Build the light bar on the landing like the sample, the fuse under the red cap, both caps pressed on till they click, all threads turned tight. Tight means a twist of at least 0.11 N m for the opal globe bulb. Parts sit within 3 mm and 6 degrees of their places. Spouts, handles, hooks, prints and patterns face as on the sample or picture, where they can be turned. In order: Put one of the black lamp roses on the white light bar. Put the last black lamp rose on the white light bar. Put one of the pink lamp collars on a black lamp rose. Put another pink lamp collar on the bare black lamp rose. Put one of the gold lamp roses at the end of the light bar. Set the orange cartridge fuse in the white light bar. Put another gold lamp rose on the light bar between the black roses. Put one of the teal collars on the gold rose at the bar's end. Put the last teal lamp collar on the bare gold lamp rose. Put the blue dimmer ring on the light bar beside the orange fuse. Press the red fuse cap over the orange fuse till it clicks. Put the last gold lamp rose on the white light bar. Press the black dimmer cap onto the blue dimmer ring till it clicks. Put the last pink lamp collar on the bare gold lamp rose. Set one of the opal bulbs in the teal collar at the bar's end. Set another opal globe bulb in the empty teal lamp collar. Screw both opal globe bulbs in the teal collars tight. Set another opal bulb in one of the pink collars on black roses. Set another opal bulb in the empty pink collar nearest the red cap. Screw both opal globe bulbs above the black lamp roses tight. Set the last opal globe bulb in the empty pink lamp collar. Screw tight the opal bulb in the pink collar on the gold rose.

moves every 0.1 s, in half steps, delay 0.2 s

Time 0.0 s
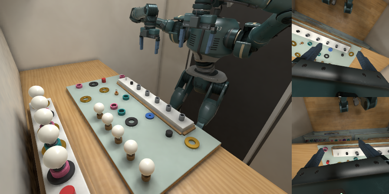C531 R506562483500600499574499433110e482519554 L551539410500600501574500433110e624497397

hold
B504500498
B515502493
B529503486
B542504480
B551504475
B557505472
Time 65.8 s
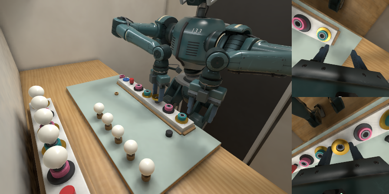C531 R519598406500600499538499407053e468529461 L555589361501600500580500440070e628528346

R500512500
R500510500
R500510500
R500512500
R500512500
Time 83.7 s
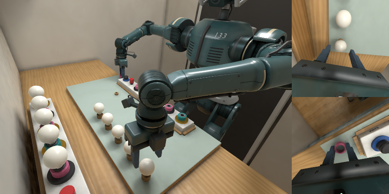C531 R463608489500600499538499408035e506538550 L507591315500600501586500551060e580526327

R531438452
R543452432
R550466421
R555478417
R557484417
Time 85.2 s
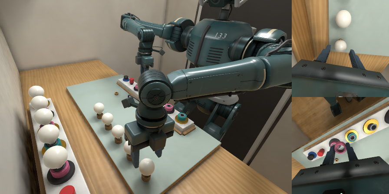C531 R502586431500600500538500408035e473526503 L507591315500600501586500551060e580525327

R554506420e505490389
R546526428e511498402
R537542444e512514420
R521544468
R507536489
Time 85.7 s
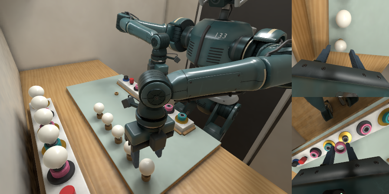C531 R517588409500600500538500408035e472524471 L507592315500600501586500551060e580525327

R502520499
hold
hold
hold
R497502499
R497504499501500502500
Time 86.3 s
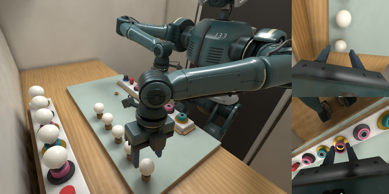C531 R519595407500600499538499408035e473528465 L507591315500600501586500551060e580525327

R499508498
R500510500
R500510500
R500510500
R500510500
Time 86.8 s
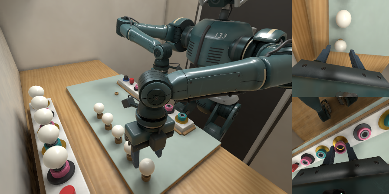C531 R519596406499600500538500408035e473528464 L507591315500600501586500551060e580525327

R500510500
R500510500
R500510500
R500510500
R500510500
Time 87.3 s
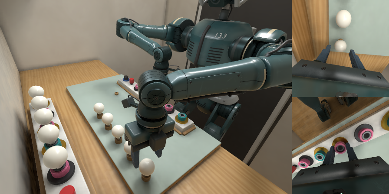C531 R519599406499600500538500408035e473530464 L507591315500600501586500551060e580525327

hold
R500502500
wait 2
R500500500500500500510
R500500500500500500509
hold
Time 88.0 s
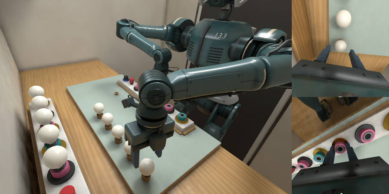C531 R519601406499600500538500408035e473531464 L507591315500600501586500551060e580525327

hold
R500494500
R500480500
R486466490500496500500
R461460470500490500500
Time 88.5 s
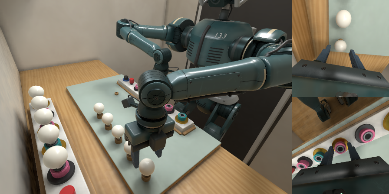C531 R519600406499600500538500408044e473531464 L507591315500600501586500551060e580525327

R441466452500486500515
R429478441500484500500
R422484435500482500500
R418490434500482500500
R420492435500480500500
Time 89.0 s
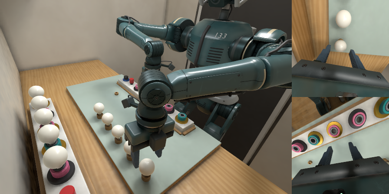C531 R507592397500600500547500412056e473528464 L507591315500600501586500551060e580525327

R420492433500478500500
R420492433498478501500
R420494433499480503500
R420498435501480502500
R428502439501482502500
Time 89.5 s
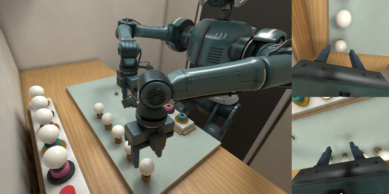C531 R485589379501600500563499422059e477530454 L507591315500600501586500551060e580525327

R442508451499484503500
R462514468498484501500
R480514483498488501500
hold
hold
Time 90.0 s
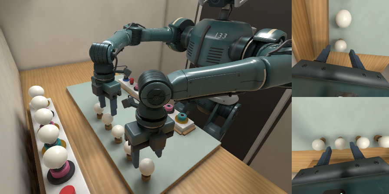C531 R468590365501600500575499434059e485533438 L507591315500600501586500551060e580525327

hold
R499500498
hold
hold
R501510502 L500510500
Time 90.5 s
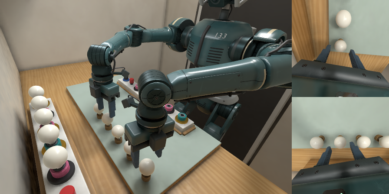C531 R467591364500600499576500435059e486534437 L507591315500600501586500551060e580525327

R503520503 L502520499
R501534502 L501534497
R500542500 L502544499
R500540500 L500544500
R500532500 L498532501
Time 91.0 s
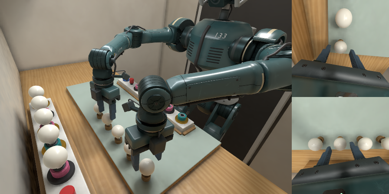C531 R467595364500600499576500435059e486536437 L507596315500600501586500551060e579527327

R500522500 L500522500
R500514500 L500514500
R500508500
hold
hold
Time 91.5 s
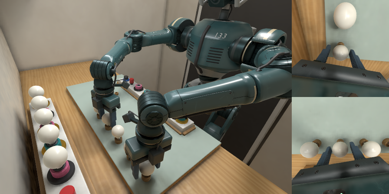C531 R467603364500600500576500435059e486540437 L507604315500600501586500551060e579531327

R502500499501500502482 L500500500500500500481
hold
R500498500
hold
R500498500 L500498500
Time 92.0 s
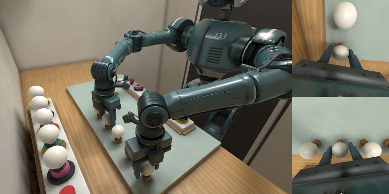C531 R467603364499600500576501435046e486540437 L507604315500600501586500551046e579532327

R500486500 L500490500
R501472502500500500497 L501476502500500500497
R508454512500500500497 L504456507500500500497
R517442526500498500497 L509444516500498500497
R533450550500490500497e463458562 L525450540500490500500e528460489
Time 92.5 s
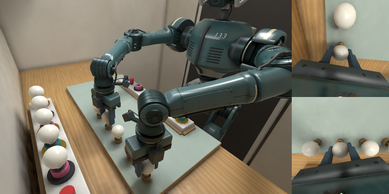C531 R467601364499600500576500435044e486538437 L507603315500600501586499551044e579530327

R548466571499484498497 L538464561500482500497e540456487
R553478582499478498497 L545476574500476500497
R555484581502474499497 L545484576502472499497
R558488582502470499500 L547488575502470499497
R558488582501468497497 L548490577502468499497
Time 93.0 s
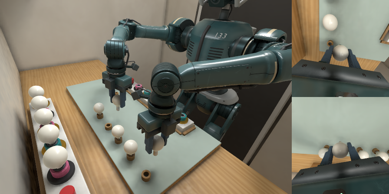C531 R476589377499600499582500442044e476529455 L513591325500600500581500559044e588520324

R557490585501468497500 L546488578500466500497
R556490583502468499500 L546488578500464500497
R556490583502466499500 L548490577502464499497e514474504
R555490581502468499500 L548490577502464499497e509472508
R552496576499470498500 L548490577501466497497e504476507
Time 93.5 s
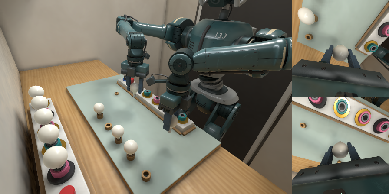C531 R493585402499600499596501470044e471527474 L527587348500600500557500582044e596514323

R547502567499470498500 L545494576501466497500e499478509
R532508548502474499500 L541498571502468499497
R519512527502480499500 L536504560502472499500
R508510512502488499497 L525508540500474500497
R501504504502496499497 L514512523500470500497
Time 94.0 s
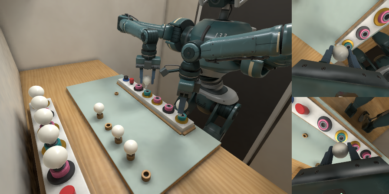C531 R505585421499600499600501498044e471527488 L540585369501600500528500596044e596508325

R500502500500500500497 L505508509502444499497
L501504502502416499500e498484507
L500500500500400500500
L500500500500398500500
L500500500500398500500
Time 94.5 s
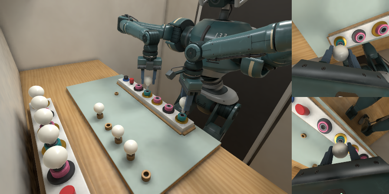C531 R506586422499600500600501503044e471528488 L544587375501600501482499598044e595505327

L499500498500398500500e497476516
L500498500499398498500
L500498500500398500500
L500500500500398500500
L500500500500406500500e497478516
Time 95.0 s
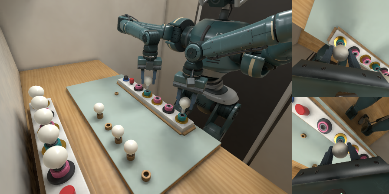C531 R506586422499600500600501503044e471528488 L544587375501600501409500540044e594499330

L500500500500442500500
L500500500500480500500
hold
hold
L500500500500500500497
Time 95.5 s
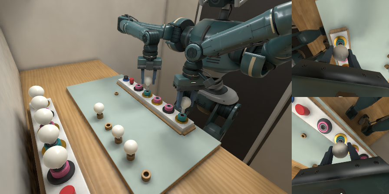C531 R506586422499600499600501503044e471528488 L544587375500600500403500477044e594495333

R500502500 L500502500502500499497
R502504499499500498500 L501504502502500499497
R502508499 L501508502500500500497
R500508500 L500510500500500500497
R498510501 L500510500500500500497
R500510500 L500508500
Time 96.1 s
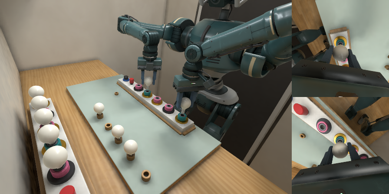C531 R507587422500600499600500503044e470528488 L544588375501600501403501477044e593496333

R500508500 L500508500
R500508500e501494497 L500510500
R500510500e501494497 L500510500
R500510500e501506496 L500510500
R500510500e501508496 L500510500
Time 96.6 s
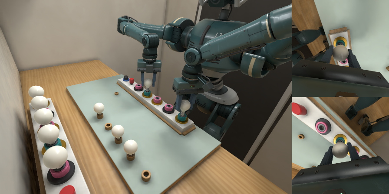C531 R506590422500600499600500503044e470529488 L544591375501600501403501477044e592497333

R500508500 L500510500
R500508500 L500508500
R500508500 L500508500
R500506500 L500506500500500500506
hold
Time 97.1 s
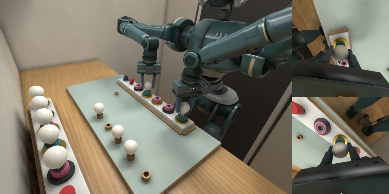C531 R506593422500600499600500503044e470530488 L544593375501600501403501477044e591498332

hold
R501502502502500499497
R501502502502500499497
hold
R500502500500500500500
R500502500500500500497
R500504500500522500500 L500506500500522500500
R500504500500564500497 L500506500500564500500
R500504500500594500500 L500506500500594500500
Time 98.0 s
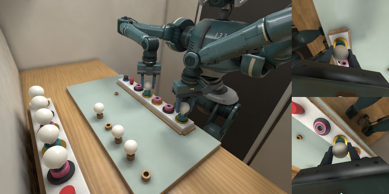C531 R506593422500600499600500501044e470530488 L544593375501600501402501479044e590498332

R500504500500602500497e499498498 L500506500500602500500e501518489
R500504500500604500500 L500506500500602500500
R502504499502604499500 L500506500501604502500
R502504499502604499500 L500506500501606502500
R502504499500604500500e500496500 L500506500500604500500e499516492
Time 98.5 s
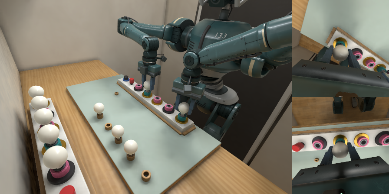C531 R506593422500600499565500424044e470530488 L544593375501600500421500561044e591502330

R502504499500604500500 L500506500502604499500
R502504499500604500500 L500506500502604499500
R502504499500604500500 L500506500500604500500e500514494
R502504499500604500500e499496503 L500506500501604502500
R502504499499604498500 L498506501502604499500
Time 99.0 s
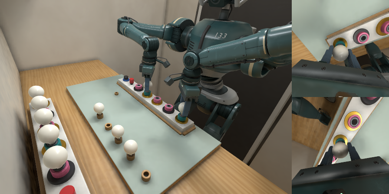C531 R506593422499600500483499401044e470530488 L544593375501600501497499600044e592507327

R502504499500602500500 L500506500500604500500
R502504499500602500500 L500506500501604502500e502512493
R502504499500604500500 L500506500500604500500
R500504500500604500500e500496500 L500504500500604500500
R500504500500604500500 L500504500500604500500
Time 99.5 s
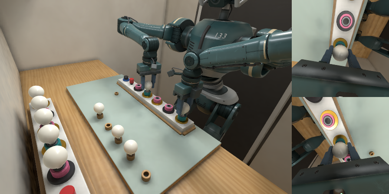C531 R506593422500600500406499467044e470530488 L544594375500600501586499551044e593510325

R500504500500604500500 L500504500500604500500
R500504500500604500500 L500504500500604500500e501510496
R500504500500604500500 L501504502502604499500
R500504500500604500500e500494500 L501504502500604500500
R500504500500604500500 L500504500501604502500
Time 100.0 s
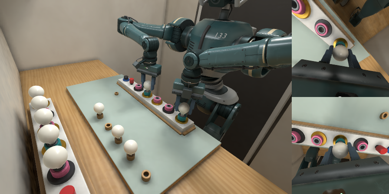C531 R506593422500600499414500551044e470530488 L544594375501600500594499467044e593513324

R500504500500604500500 L500504500503604501500e503510497
R500504500500604500500 L501504502502604499500
R500504500500604500500 L501504502500604500500
R500504500500604500500 L501504502500604500500e497508499
R500504500500604500500 L500504500500604500500
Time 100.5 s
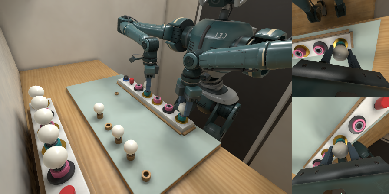C531 R506593422499600499504501600044e470529488 L544594375501600501516500401044e593516323

R500502500500582500500e499496503 L500504500500582500500
R500502500500540500500 L500504500500540500500
hold
hold
L500500500
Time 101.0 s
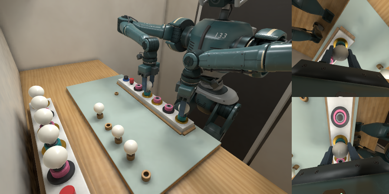C531 R506594422499600499564501576044e470529488 L544594375501600501452501412044e593518323

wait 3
R500502500500500500510 L500500500500500500510
R500502500500500500508 L500500500500500500508
hold
hold
R500500500500498500500 L500500500500498500500
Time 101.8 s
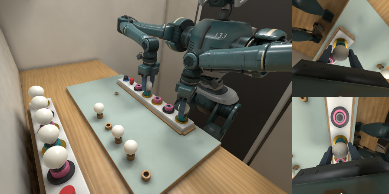C531 R506594422500600500565501576052e470529488 L544594375501600501452501412052e593518323

R500500500500464500500 L500502500500464500500
R500500500500420500500 L500504500500422500500
R500500500500396500500 L500504500500400500500e499492503
R500500500500392500500 L500500500500394500500
R500500500500392500500 L500498500500392500500
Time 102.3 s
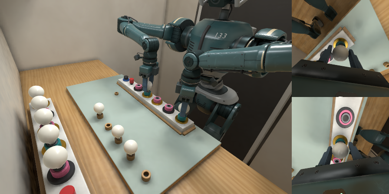C531 R506594422500600499540501592052e470529488 L544594375501600501479501402052e593518323

R500500500500392500500e500498500 L500500500500394500500e501490502
R500500500500392500500 L500500500502394499500
R500500500500392500500 L500500500502394499500e499488504
R500500500500392500500 L500500500499394498500
R500500500500392500500 L500500500499394498500
